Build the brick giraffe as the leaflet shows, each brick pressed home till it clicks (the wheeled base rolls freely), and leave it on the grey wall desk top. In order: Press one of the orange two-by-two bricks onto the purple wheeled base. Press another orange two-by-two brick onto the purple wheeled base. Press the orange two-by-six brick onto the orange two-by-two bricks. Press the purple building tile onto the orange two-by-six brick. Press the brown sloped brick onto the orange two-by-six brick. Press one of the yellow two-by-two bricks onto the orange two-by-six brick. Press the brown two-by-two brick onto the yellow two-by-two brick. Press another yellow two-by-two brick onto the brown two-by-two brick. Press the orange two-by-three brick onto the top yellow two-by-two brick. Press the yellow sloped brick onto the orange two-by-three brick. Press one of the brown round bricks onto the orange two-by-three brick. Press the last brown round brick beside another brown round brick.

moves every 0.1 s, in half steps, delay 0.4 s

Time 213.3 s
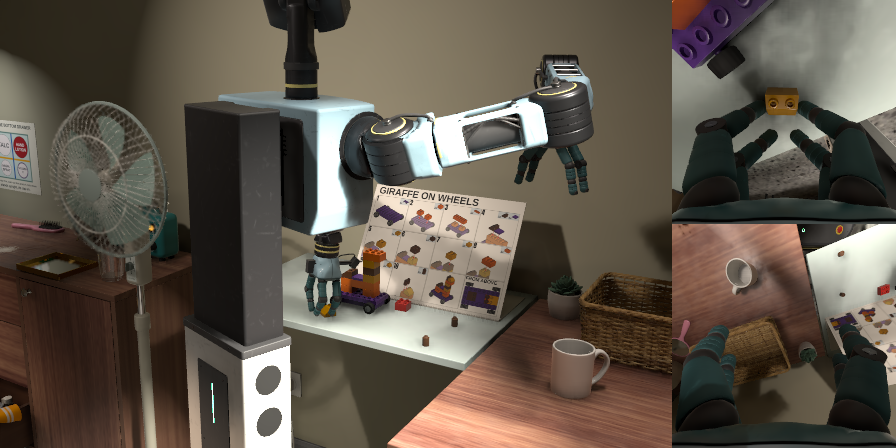C515 R611589641500600500437500577112t519434631i519566631m481566631r481434631e592545568 L493680702490599496542500409030t519521631i519474631m481486631r481514631e447579736

Lt500495499i500508498m500507497r500493497
L499496498t500485494i500524491m500520488r500480488
L499492498t500476489i500537482m500531477r500469477
L501474496500496500500t500474487i500540478m500534473r500466473
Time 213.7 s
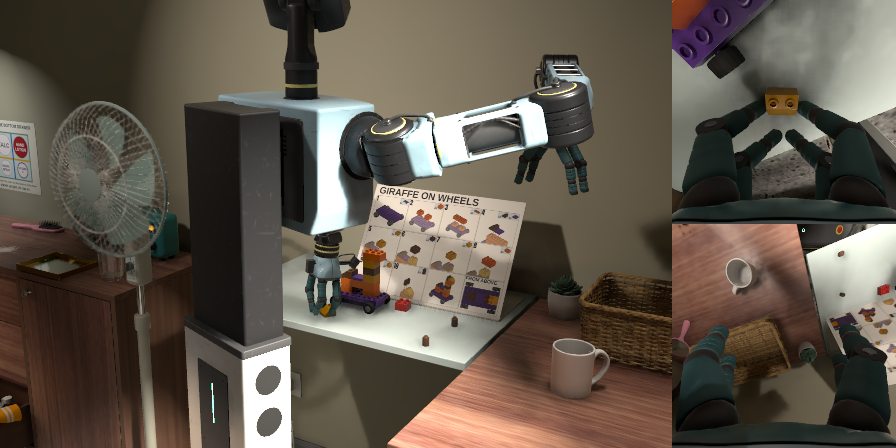C515 R611589641500600500437500577112t519434631i519566631m481566631r481434631e592545568 L493680702490599496542500409030t519521631i519474631m481491631r481509631e447579736

L505448490500492500500m500533474
L515422481500478500500r500467474
L531402470500460500500
L546398464500440500500
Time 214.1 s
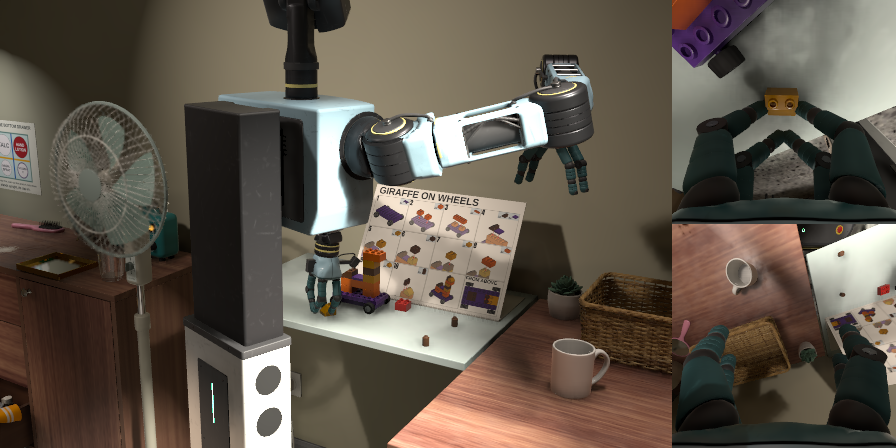C515 R611589641500600500437500577112t519434631i519566631m481566631r481434631e592545568 L493679701490599496542500409025t519518630i519477631m481495630r481505630e447579736

L556402463501424502500
L561414468501414502500e535482506
L565424473498408501500e541480505
L566430483500404500500e537484504
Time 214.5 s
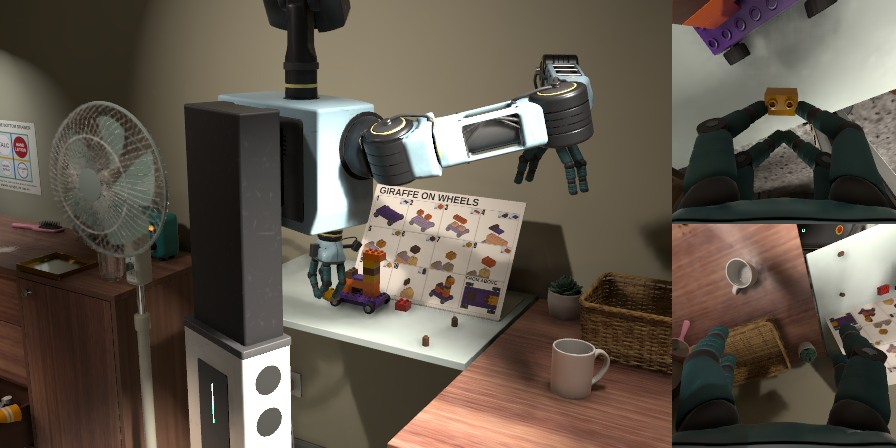C515 R611589641500600500437500577112t519434631i519566631m481566631r481434631e592545568 L496667698491599495555500416025t519518630i519477631m481495630r481505630e444575737

L564436490500404500500e532486503
L563442501500402500500
L562446507500402500500
L561450516499402498500
